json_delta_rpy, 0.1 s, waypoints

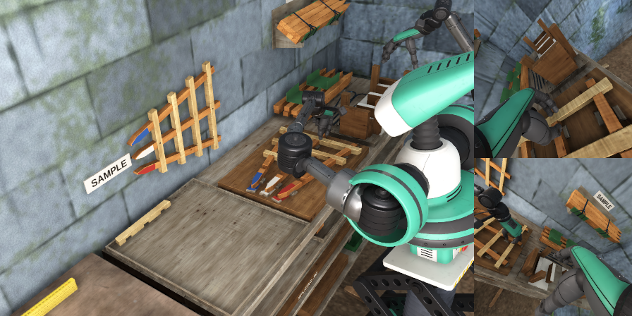R 358 -400 344, 0 0 -100, 100 0 0, 96, tips 15 -12 123, 21 106 124, 4 106 125, -13 107 122, -28 104 102. L 533 -217 84, 10 2 -100, -21 98 0, 22, tips 15 -29 124, 23 -66 125, 6 -66 124, -10 -40 65, -21 -39 59. Base. Camera -322 1020 959, 62 -57 -54, -71 -70 -6

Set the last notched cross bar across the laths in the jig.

{"right": {"position": {"x": 0.9, "y": 0.9, "z": 0.7}, "rotation": {"roll": -0.2, "pitch": 0.1, "yaw": 0.0}}, "left": {"position": {"x": 15.8, "y": 59.9, "z": 3.6}, "rotation": {"roll": -0.7, "pitch": -1.2, "yaw": 7.5}, "grip": 0.14, "thumb": {"thumb_x": 1.0, "thumb_y": -7.0, "thumb_z": -2.0}, "index": {"index_x": 0.0, "index_y": 3.0, "index_z": -1.0}, "middle": {"middle_x": 0.0, "middle_y": 4.0, "middle_z": -1.0}, "ring": {"ring_x": 0.0, "ring_y": 0.0, "ring_z": -1.0}, "little": {"little_x": 0.0, "little_y": 0.0, "little_z": -1.0}}, "base": {"forward": -0.2, "left": -0.2, "turn_left": 0.0}}
